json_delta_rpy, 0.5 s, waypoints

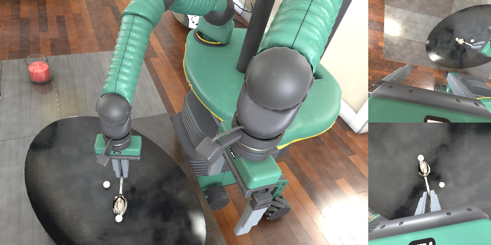R 449 165 78, -4 -4 -100, 95 -31 -3, 9. L 304 442 342, 0 0 -100, 0 -100 0, 110. Camera 516 661 797, -30 -64 -71, -94 31 12

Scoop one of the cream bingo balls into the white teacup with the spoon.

{"right": {"position": {"x": 2.7, "y": 9.5, "z": 0.6}, "rotation": {"roll": 0.1, "pitch": -0.1, "yaw": 0.0}, "grip": 0.01}, "left": {"position": {"x": -0.1, "y": -0.2, "z": 0.1}, "rotation": {"roll": 0.0, "pitch": -0.1, "yaw": 0.0}}}
